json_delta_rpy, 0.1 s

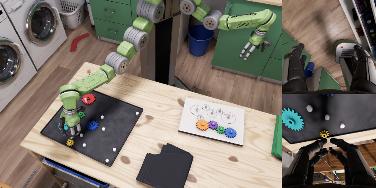R 324 -834 100, 12 -31 -94, 93 37 0, 6, tips 19 -12 147, 18 11 147, -18 11 147, -18 -11 147. L 397 349 98, 0 0 -100, 0 -100 0, 126, tips 18 74 147, 18 -74 147, -18 -74 147, -18 74 147. Base. Camera 1037 -808 1148, -55 30 -78, 52 85 -4

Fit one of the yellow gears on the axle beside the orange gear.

{"right": {"position": {"x": -0.7, "y": -1.1, "z": -0.3}, "rotation": {"roll": -0.5, "pitch": -0.6, "yaw": -3.0}, "grip": 0.20}}
